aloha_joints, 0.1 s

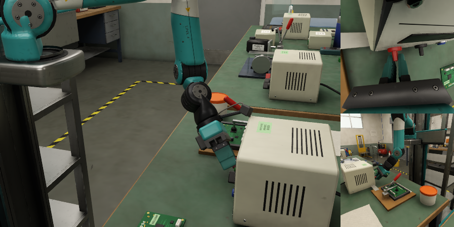R joints -34 74 108 42 -15 32, 673 -5 44, 56 -39 -73, 0 -88 47, 9. Torso joints 832. Camera 780 -763 495, -30 87 -39, 95 32 -2
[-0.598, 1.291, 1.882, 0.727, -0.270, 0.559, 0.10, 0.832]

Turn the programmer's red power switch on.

[-0.516, 1.236, 1.952, 0.577, -0.405, 0.553, 0.00, 0.831]
